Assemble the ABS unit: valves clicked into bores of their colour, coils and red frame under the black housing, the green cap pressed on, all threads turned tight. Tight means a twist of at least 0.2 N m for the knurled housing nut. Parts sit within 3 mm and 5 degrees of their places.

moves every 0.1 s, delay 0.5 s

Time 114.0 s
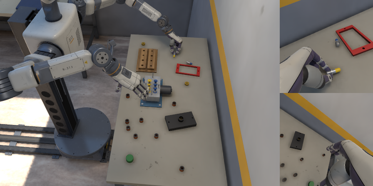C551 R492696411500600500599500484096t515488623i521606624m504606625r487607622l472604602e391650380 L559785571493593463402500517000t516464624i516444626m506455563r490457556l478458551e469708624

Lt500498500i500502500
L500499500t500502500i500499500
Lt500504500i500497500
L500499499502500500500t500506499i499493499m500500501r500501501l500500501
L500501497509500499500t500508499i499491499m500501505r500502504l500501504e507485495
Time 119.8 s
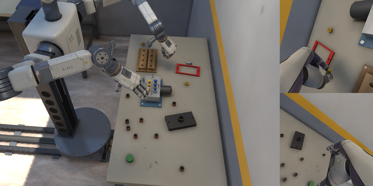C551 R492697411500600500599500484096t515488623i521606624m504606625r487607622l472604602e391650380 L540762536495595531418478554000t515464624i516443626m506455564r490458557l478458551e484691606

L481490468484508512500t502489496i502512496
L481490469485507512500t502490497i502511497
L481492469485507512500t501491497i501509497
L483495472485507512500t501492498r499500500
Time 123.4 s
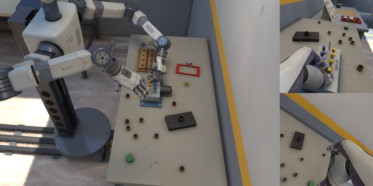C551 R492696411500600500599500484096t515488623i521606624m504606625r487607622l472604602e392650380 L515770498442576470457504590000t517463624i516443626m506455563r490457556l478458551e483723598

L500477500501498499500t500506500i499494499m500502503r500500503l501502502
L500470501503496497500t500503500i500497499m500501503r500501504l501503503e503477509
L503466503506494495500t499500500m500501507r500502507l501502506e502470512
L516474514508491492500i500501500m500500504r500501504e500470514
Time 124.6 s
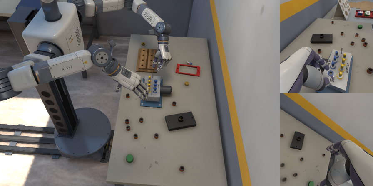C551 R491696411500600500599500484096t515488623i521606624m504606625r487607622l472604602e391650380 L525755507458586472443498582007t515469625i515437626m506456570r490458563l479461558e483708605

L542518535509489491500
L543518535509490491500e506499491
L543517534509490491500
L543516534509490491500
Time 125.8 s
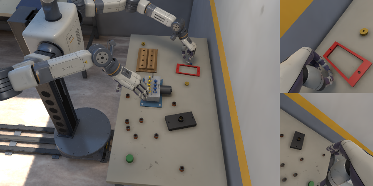C551 R492696411500600500599500484096t515488623i521606624m504606625r487607622l472604602e391650380 L577776550496600497413498550007t515469625i515438626m507457574r490460566l479461559e487709599

L499499499500493500500i500499500
L497498497500487500500
L495497496500484500500
L495497497500482500500
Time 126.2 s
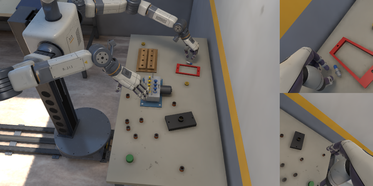C551 R492696411500600500599500484096t515488623i521606624m504606625r487607622l472604602e391650380 L581777553500600500412500547007t515469625i515438626m507457574r490460566l479461559e488710597

L497499498501474500500e501494498
L499500499500465500500e504506492
L500500498500458500500e503515486
L500500500500450500500
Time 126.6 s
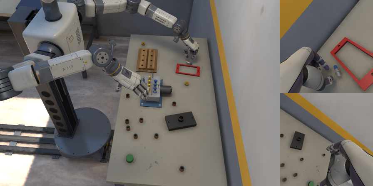C551 R492696411500600500599500484096t515488623i521606624m504606625r487607622l472604602e391650380 L581777552500600500408500539007t515469625i515437626m507457574r490460566l479461559e487708598

L500500499500444500500
L501501500501440500500
L498500498500444500500
L492498494497459497500e506501466
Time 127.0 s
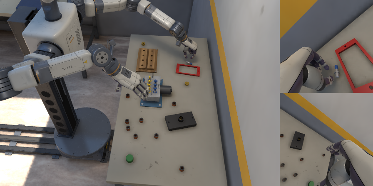C551 R492696411500600500599500484096t515488623i521606624m504606625r487607622l472604602e391650380 L579776552500600500400500506007t515469625i515437626m507457574r490460566l479461559e488706597

L487497493495475493500
L488503496494485490500
L492510498494488490500
L497510499497492494500
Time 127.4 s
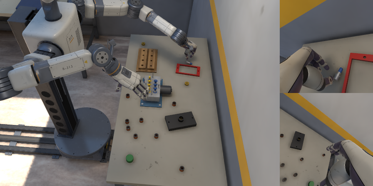C551 R492696411500600500599500484096t515488623i521606624m504606625r487607622l472604602e392650380 L580776552501600499421500438007t515469625i515437626m507457574r490460566l479461559e492711583

hold
hold
hold
hold
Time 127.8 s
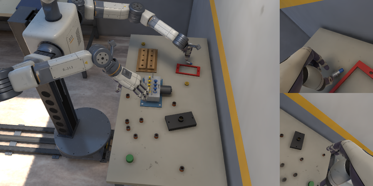C551 R492696411500600500599500484096t515488623i521606624m504606625r487607622l472604602e392650380 L577776549510599495454500411007t515469625i515437626m507457574r490460566l479461559e493712577

hold
L502505503497500494500
L503510504494500488500
L503514506493500486500
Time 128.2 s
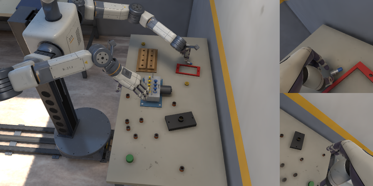C551 R492697410500600500599500484096t515488623i521606624m504606625r487607622l472604602e391650380 L576778549516598493460500408007t515469625i515437626m507457574r490460566l479461559e493714578

L502513505494500488500
L501512503497500493500
L500511501499500497500
L501507499
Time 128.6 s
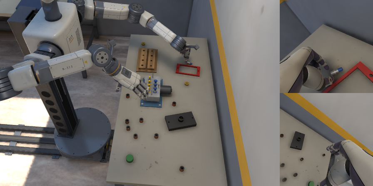C551 R492696411500600500599500484096t515488623i521606624m504606625r487607622l472604602e391650380 L576778549519598492460500408007t515469625i515437626m507457574r490460566l479461559e492714579

hold
hold
Lt500501500
hold
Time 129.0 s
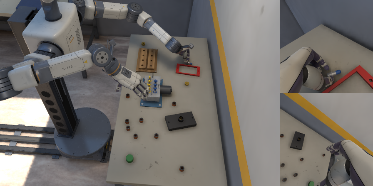C551 R492696411500600500599500484096t515488623i521606624m504606625r487607622l472604602e391650380 L578784551534593485460500408007t515469625i515437626m507457574r490460566l479461559e490718586

hold
Lt500495500i501506500
L500500500500500501500
Lt500495500i501506500
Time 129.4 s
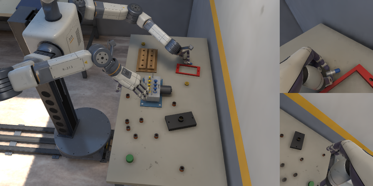C551 R492696411500600500599500484096t515488623i521606624m504606625r487607622l472604602e391650380 L578785551534593485460500408007t515469625i515437626m507457574r490460566l479461559e489719586

L500500500500500499500t500499499i500502499
Lt500494498i500506498m500500499r500500499
Lt501490497i501510497m500500497r500500497l501500498
Lt501487496i502512496
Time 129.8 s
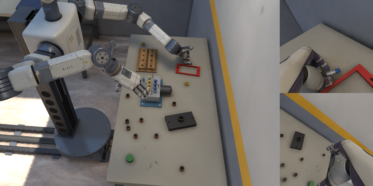C551 R492696411500600500599500484096t515488623i521606624m504606625r487607622l472604602e391650380 L578785551534593485460500408007t515469625i516438626m507457574r490460566l479461559e489719586

Lm500500497r500500497l501500497
Lm500500497r500500497
Lm500500497l501500497
L500496501m500500497r500500497e501494502
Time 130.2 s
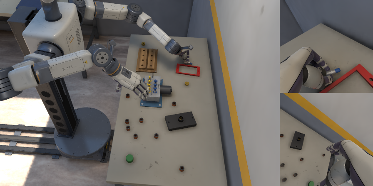C551 R492696411500600500599500484096t515488623i521606624m504606625r487607622l472604602e391650380 L578785551535593485460500408002t515466624i516442626m507457574r490460566l479461559e489719586

L498493502500502500500
L492492509500506500500m500500497r500499497l500500498
L485496517500511500500
L478499527500515500500m500500497l500499498
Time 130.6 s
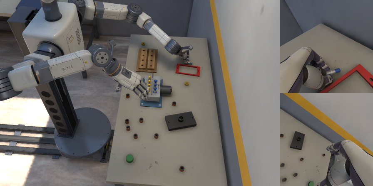C551 R492696411500600500599500484096t515488623i521606624m504606625r487607622l472604602e391650380 L578785551535593485460500408001t515465624i516443625m507456570r490460562l479461556e489719586

L473500531500519500500m500500497r499499498
L471500532500520501500
L470499532500521501500e467488551
L471499531499520500500m500499499r500499499l500499499e465486547
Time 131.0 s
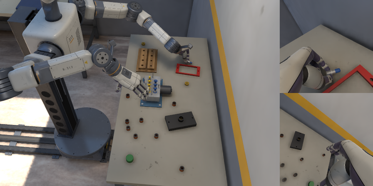C551 R492696411500600500599500484096t515488623i521606624m504606625r487607622l472604602e391650380 L577783552534593484457500410001t515465624i516443625m507456567r491460559l480461554e489717589

L471499532499520500500
L472500532500520500500
L474499529500519500500
L480501523500514500500
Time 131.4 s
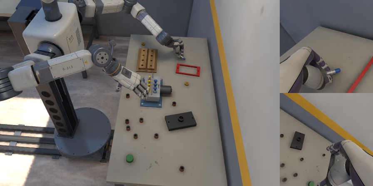C551 R492696411500600500599500484096t515488623i521606624m504606625r487607622l472604602e391650380 L567783563529593477437500422001t515465624i516443625m507456564r490459557l479460552e479715610

L486503515499509500500
L494506506499505500500
L498507502
L500506500
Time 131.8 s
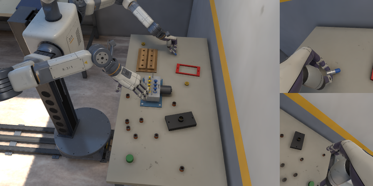C551 R492696411500600500599500484096t515488623i521606624m504606625r487607622l472604602e391650380 L555783575522593470418500442001t515465624i516443625m507455563r490458556l479459551e465710627

hold
hold
hold
L501499500t501494498i501506498
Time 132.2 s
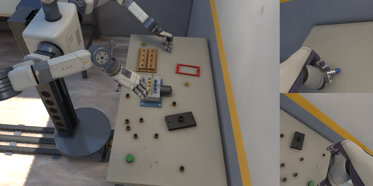C551 R491696411500600500599500484096t515488623i521606624m504606625r487607622l472604602e391650380 L548784582517593466411500455001t515465624i516443625m507455563r490458556l479459551e457708633

L501498500t501500500i500501500
Lt500502500i500498500
L500499500502500501500t500504500i500496500
L501501498507500503500t500506500i499492500m500500502r500501502l500501502
L502501496513501506500i499493500m500503504r500502506l501503503
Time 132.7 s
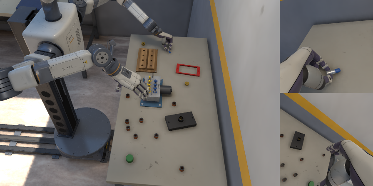C551 R492696411500600500599500484096t515488623i521606624m504606625r487607622l472604602e391650380 L548785582517592466410500455001t515465624i516443625m507455563r490458556l479459551e457708633

L503501494517501508500t500503500i499496500m500501507r500500505l500501505e523495484
L503500494518501509500m500500504r500501503l500501503e524495482
L503500494519501508500m500500503r500500502l500501503e524498480
L502500495518501508500m499500502r500500502l500500502e524500478
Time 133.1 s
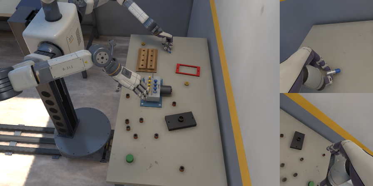C551 R492696411500600500599500484096t515488623i521606624m504606625r487607622l472604602e391650380 L548785582517593467411500455005t515468624i516440626m507455563r490458556l479459551e457708633

L502500495518500508500r500500502l501500502e525497476
L503500495518500509500m500500502r500500502l501500502e525498474
L503501494518501509500m500500502r500500502
L503501494518501508500m500500502r500500502
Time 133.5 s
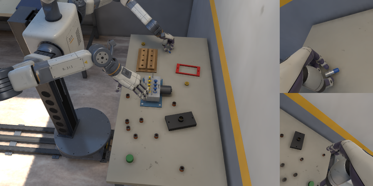C551 R492696411500600500599500484096t515488623i521606624m504606625r487607622l472604602e391650380 L549785581507599486410500456012t515472624i515434626m507457569r490459561l478461555e464707628

L502502494518501508500m500500502l500499501
L502502495518501508500m500500502
L502502495518501509500
L503503495518501508500m500499502
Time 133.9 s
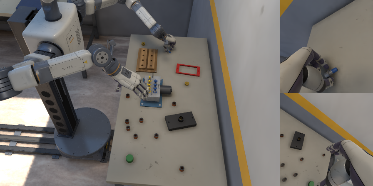C551 R491696411500600500599500484096t515488623i521606624m504606625r487607622l472604602e391650380 L550785580496599511410501457012t515473624i515434626m506457570r490459564l479461558e474706619

L503503495518501508500
L503503495518501508500
L502504495518501508500
L502504495517501507500e511507465
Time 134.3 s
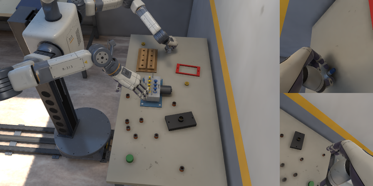C551 R492696411500600500599500484096t515488623i521606624m504606625r487607622l472604602e392650380 L550785579485593535409501459012t515472624i515434626m506457573r490459566l479461559e482707608

L501503497511501505500e508504475
L501502498505500502500
Lt501499500i500501499
hold
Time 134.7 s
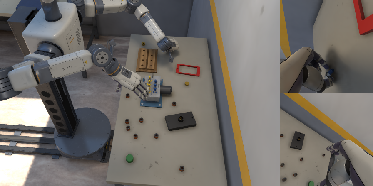C551 R492696411500600500599500484096t515488623i521606624m504606625r487607622l472604602e392650380 L551786578475579556408500460012t515473624i515434626m507456574r490459566l479461559e489709595

hold
Lt501495500i500503500
L500501500501500500500
L500501501500500500500t501495500
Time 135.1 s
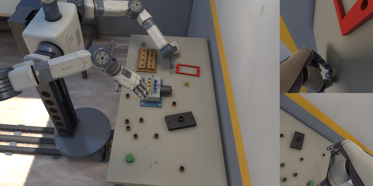C551 R492696411500600500599500484096t515488623i521606624m504606625r487607622l472604602e391650380 L551786577470567568408500461012t515473624i515434626m507456575r490459566l479461559e492711585

Lt501495500i501504500
hold
Lt501495500i501504500
L500501500t500495500i500505500
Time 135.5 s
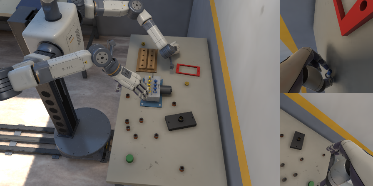C551 R492696411500600500599500484096t515488623i521606624m504606625r487607622l472604602e391650380 L551786577471567568408500460010t514471624i515436625m507456575r490459566l479461559e492711585

hold
hold
Lt501496498i501505498m500500499
L500497500499500500500t501492497i501509497m500500497r500500498l500500498
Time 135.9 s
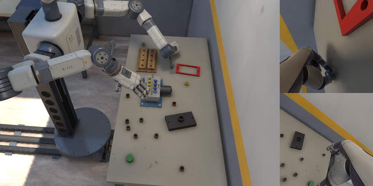C551 R491696411500600500599500484096t515488623i521606624m504606625r487607622l472604602e391650380 L551786577471567569408500460003t515465624i515438625m507456575r490459566l479461559e492711585

L499493498498501501500t501489496i502513496r500500497
L497490491494504502500t501491497i502510497m500500497l501500497
L494489483489507504500t501495498i501506498m500500497r500500497
L491489478485509506500i501504499m500500497r500500497l501500498
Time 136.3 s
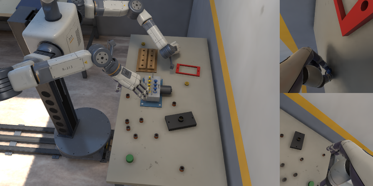C551 R492696411500600500599500484096t515488623i521606624m504606625r487607622l472604602e391650380 L551786577471567569408500460000t515463625i515439626m507456575r490459566l479461559e492711585

L491488476484510506500m500500497l500500498
L491490476483511507500i501505498m500500497r499499498
L491490475483511507500t500496499i500505498m500500497l500499498
L491490476483510507500t500495499i500506498e494491516
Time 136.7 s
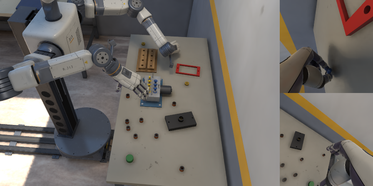C551 R492696411500600500599500484096t515488623i521606624m504606625r487607622l472604602e391650380 L550784574472570566407497464000t515462624i516441626m507456571r490459563l479461557e491709587

L491489475483510506500t500496499i500505499l500499499e494492515
L491489475483510506500t501495499e493494515
L491490475483511506500t501493498i501506498r500499499e493497514
L492491476483511507500t501495498i501505498
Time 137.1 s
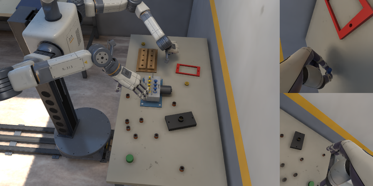C551 R492696411500600500599500484096t515488623i521606624m504606625r487607622l472604602e391650380 L547780564474581553404482480000t515462624i516441626m507456568r490459560l479461555e489705594

L492491476483510507500t500494498i501507498
L492490476483510507500t500493498i501508498m500500499r500500499l500500499
L491491476483510506500t500491497i501509497m500499498r500499498l500499498
L492491476483510506500t501495499i501505498l500499499
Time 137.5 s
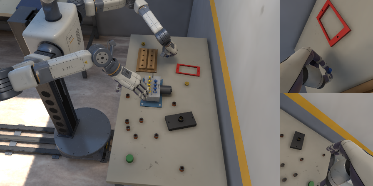C551 R492696411500600500599500484096t515488623i521606624m504606625r487607622l472604602e391650380 L543776553473589537404471499000t515463624i516441626m507456566r490459559l478459554e487702600

L492491476483510507500t501494498i501506498r500500499
L492491476483511507500t501495499i501505499
L492492475483511506500i500504499m500501501r500501501l501501501
L492492475483510506500i501506498
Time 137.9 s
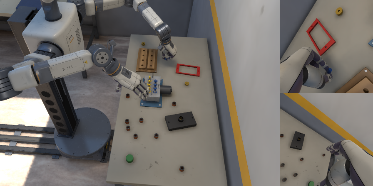C551 R492696411500600500599500484096t515488623i521606624m504606625r487607622l472604602e391650380 L540772543469593521409465521000t515463624i516441626m507456566r490458558l478459553e485702604

L492491475483510507500i500505498
L492491475483511507500m500500501r500500501e501508496
L493492475483511506500l500500501
L493492475483510506500i501505499m500500501
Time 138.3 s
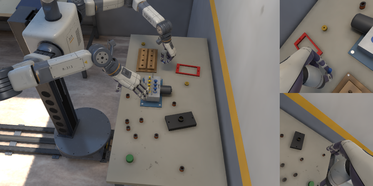C551 R492696411500600500599500484096t515488623i521606624m504606625r487607622l472604602e391650380 L536769533463593504417465542000t515463624i516441626m507455564r490458557l478458552e483705606

L492492475483510507500
L492492475483510507500
L492493475483510507500
L492493475483511506500
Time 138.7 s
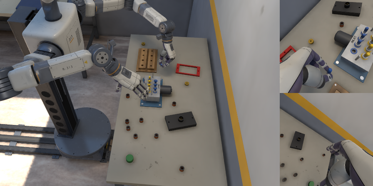C551 R492696411500600500599500484096t515488623i521606624m504606625r487607622l472604602e391650380 L533765522454588489427470561000t515463624i516441625m507456566r490458559l479459553e484708605

L492493475483511506500
L492495474483511506500
L492501475485510506500
L495514483489507505500
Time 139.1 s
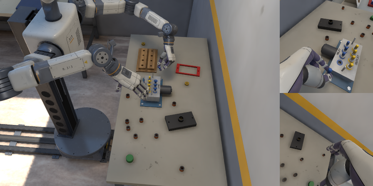C551 R492696411500600500599500484096t515488623i521606624m504606625r487607622l472604602e391650380 L530761512444580477439480577000t515462624i516440626m507456566r490458559l478459554e485714601

L498524492e499514486
L499521498
hold
hold
